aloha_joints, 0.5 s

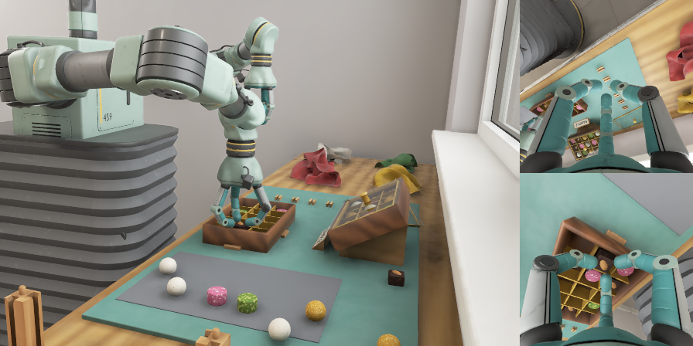R joints 98 23 -111 114 -115 84 69, 424 -73 52, 0 0 -100, -100 8 0, 27, tips 0 -23 132, 18 10 133, -18 10 133. L joints 102 70 -78 124 157 -135 12, 362 347 230, 1 0 -100, 8 100 0, 15, tips 0 15 147, 14 -8 147, -13 -8 147. Torso joints 319. Base. Camera 676 -999 384, -22 95 -22, 97 23 4
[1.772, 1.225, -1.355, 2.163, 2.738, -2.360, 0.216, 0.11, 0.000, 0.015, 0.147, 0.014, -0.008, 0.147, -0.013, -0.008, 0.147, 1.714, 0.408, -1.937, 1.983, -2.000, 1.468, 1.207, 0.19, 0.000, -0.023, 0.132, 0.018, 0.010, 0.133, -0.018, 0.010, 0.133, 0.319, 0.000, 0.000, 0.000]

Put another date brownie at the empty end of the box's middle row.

[1.773, 1.225, -1.355, 2.163, 2.738, -2.360, 0.216, 0.11, 0.000, 0.016, 0.147, 0.013, -0.007, 0.147, -0.013, -0.007, 0.147, 1.712, 0.408, -1.938, 1.983, -2.001, 1.467, 1.207, 0.26, 0.000, -0.028, 0.132, 0.024, 0.013, 0.133, -0.024, 0.013, 0.133, 0.319, 0.000, 0.000, 0.000]
